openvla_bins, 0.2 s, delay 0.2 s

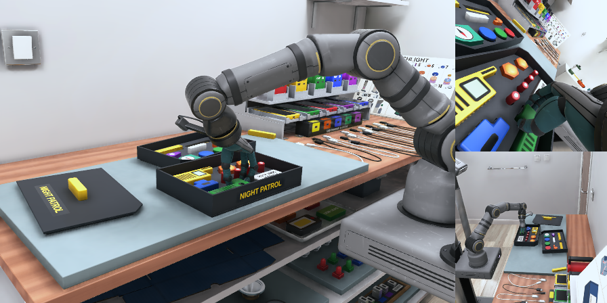R 19 62 872, -5 95 30, 72 -18 67, 26, tips 13 20 104, 18 58 105, 3 58 105. Base. Camera 360, 4 -96 -29

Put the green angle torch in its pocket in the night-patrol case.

128 128 128 128 128 128 94 128 127 128 128 129 128 128 129 128 128 128 128
